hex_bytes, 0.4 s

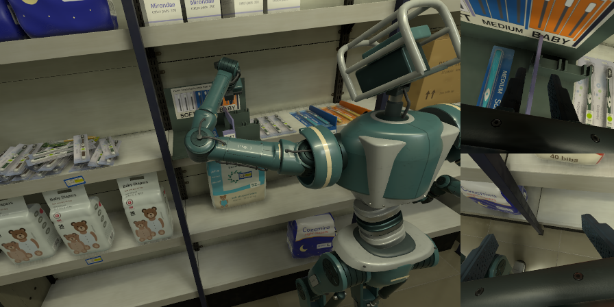R 729 803 889, -34 77 55, 85 0 53, 110. L -46 298 994, -13 74 66, 98 0 19, 30. Base. Camera 1595, -5 48 88, 100 9 0

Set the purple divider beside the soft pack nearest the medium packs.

8008008008008008000007B78089698068AB807BA4800800800
